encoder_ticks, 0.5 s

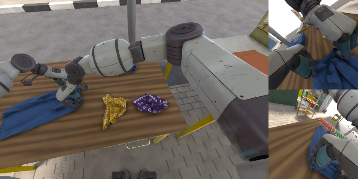R joints 107 -1 -105 91 101 -42 -32, 480 350 843, -1 0 -100, -42 91 0, 0, tips 22 51 151, 30 69 154, 7 67 152. L joints 52 74 -40 103 102 -56 -54, 605 414 841, 1 1 -100, -41 91 0, 0, tips 23 -52 151, 29 -71 154, 6 -68 153. Torso joints 460. Base. Head 0 56. Camera 198 1 1406, 56 0 -83, 0 -100 0
3265,2042,849,3079,3194,1574,1687,0,22,51,151,30,69,154,7,67,152,2644,2889,1591,3218,3209,1407,1438,0,23,-52,151,29,-71,154,6,-68,153,460,0,0,2048,2047,2685

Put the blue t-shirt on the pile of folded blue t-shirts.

3291,2031,881,3087,3203,1546,1714,0,25,71,143,29,52,147,7,63,150,2657,2924,1614,3235,3243,1378,1442,0,25,-71,143,29,-54,148,6,-62,151,460,0,0,2048,2047,2685
